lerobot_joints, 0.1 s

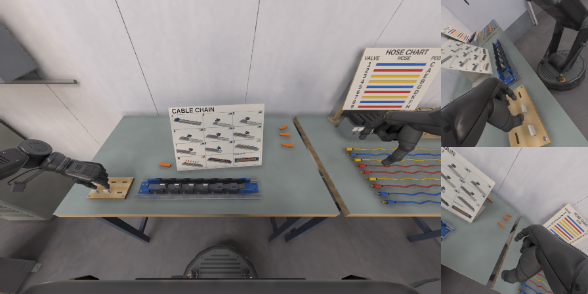R joints 144 100 -113 128 -96 87 -150, 327 -402 337, 0 0 -100, 100 0 0, 50, tips 15 3 124, 15 91 125, 7 44 74, -10 40 66, -22 39 59. L joints 84 77 -112 71 137 -72 -111, 353 488 69, 0 0 -100, -2 100 0, 20, tips 15 -22 124, 15 -72 126, 7 -43 74, -10 -41 66, -21 -39 59. Torso joints 395. Base. Head 0 48. Camera 69 1 625, 67 0 -74, 0 -100 0
{"right_j1.pos": 144.5, "right_j2.pos": 99.6, "right_j3.pos": -113.1, "right_j4.pos": 128.5, "right_j5.pos": -96.0, "right_j6.pos": 87.3, "right_j7.pos": -150.5, "right_grip.pos": 52, "right_thumb_x.pos": 14.9, "right_thumb_y.pos": 2.8, "right_thumb_z.pos": 124.4, "right_index_x.pos": 15.3, "right_index_y.pos": 90.8, "right_index_z.pos": 125.5, "right_middle_x.pos": 6.6, "right_middle_y.pos": 44.0, "right_middle_z.pos": 74.1, "right_ring_x.pos": -9.7, "right_ring_y.pos": 40.2, "right_ring_z.pos": 65.7, "right_little_x.pos": -21.5, "right_little_y.pos": 39.3, "right_little_z.pos": 59.5, "left_j1.pos": 84.1, "left_j2.pos": 77.1, "left_j3.pos": -112.3, "left_j4.pos": 71.5, "left_j5.pos": 137.2, "left_j6.pos": -72.3, "left_j7.pos": -111.4, "left_grip.pos": 21, "left_thumb_x.pos": 14.9, "left_thumb_y.pos": -22.1, "left_thumb_z.pos": 124.1, "left_index_x.pos": 15.5, "left_index_y.pos": -71.8, "left_index_z.pos": 125.7, "left_middle_x.pos": 6.5, "left_middle_y.pos": -43.2, "left_middle_z.pos": 74.4, "left_ring_x.pos": -9.7, "left_ring_y.pos": -40.6, "left_ring_z.pos": 66.0, "left_little_x.pos": -21.0, "left_little_y.pos": -38.7, "left_little_z.pos": 59.4, "t1.pos": 395.1, "forward.pos": 0.0, "left.pos": 0.0, "turn_left.pos": 0.0, "pan.pos": 0.0, "tilt.pos": 48.0}

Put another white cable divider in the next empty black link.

{"right_j1.pos": 144.5, "right_j2.pos": 99.6, "right_j3.pos": -113.1, "right_j4.pos": 128.5, "right_j5.pos": -96.0, "right_j6.pos": 87.2, "right_j7.pos": -150.5, "right_grip.pos": 52, "right_thumb_x.pos": 15.0, "right_thumb_y.pos": 2.9, "right_thumb_z.pos": 124.4, "right_index_x.pos": 15.3, "right_index_y.pos": 91.3, "right_index_z.pos": 125.4, "right_middle_x.pos": 6.6, "right_middle_y.pos": 44.0, "right_middle_z.pos": 74.2, "right_ring_x.pos": -9.8, "right_ring_y.pos": 39.5, "right_ring_z.pos": 65.1, "right_little_x.pos": -21.4, "right_little_y.pos": 38.9, "right_little_z.pos": 59.8, "left_j1.pos": 83.7, "left_j2.pos": 77.0, "left_j3.pos": -112.3, "left_j4.pos": 71.6, "left_j5.pos": 137.2, "left_j6.pos": -71.7, "left_j7.pos": -111.5, "left_grip.pos": 21, "left_thumb_x.pos": 15.0, "left_thumb_y.pos": -22.2, "left_thumb_z.pos": 124.1, "left_index_x.pos": 15.4, "left_index_y.pos": -71.7, "left_index_z.pos": 125.7, "left_middle_x.pos": 6.5, "left_middle_y.pos": -43.3, "left_middle_z.pos": 73.7, "left_ring_x.pos": -9.8, "left_ring_y.pos": -40.6, "left_ring_z.pos": 66.0, "left_little_x.pos": -20.8, "left_little_y.pos": -38.6, "left_little_z.pos": 59.4, "t1.pos": 395.1, "forward.pos": 0.0, "left.pos": 0.0, "turn_left.pos": 0.0, "pan.pos": 0.0, "tilt.pos": 47.9}
